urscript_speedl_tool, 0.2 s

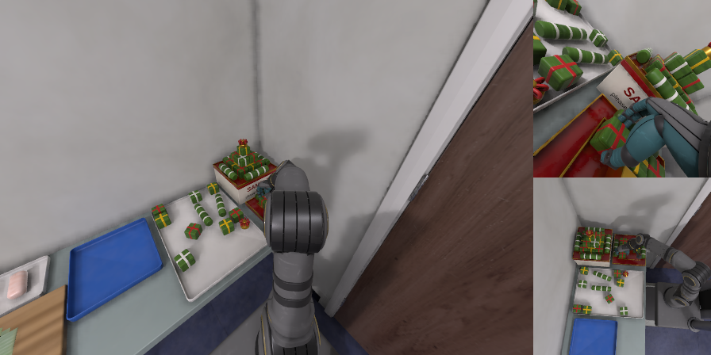R -5 515 545, 2 100 1, -64 1 77, 49, tips 13 8 104, 18 70 105, 3 69 105. Base. Camera 560, 0 59 80, 100 0 0

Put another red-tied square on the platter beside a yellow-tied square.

speedl(in_tool([0.023, -0.001, -0.079, 0.00, 0.00, -0.04]), a=5)
rq_move(100)
set_thumb([0.000, 0.000, 0.000])
set_index([0.000, 0.000, 0.000])
set_middle([0.000, 0.000, 0.000])
set_base([0.000, 0.000, 0.00])
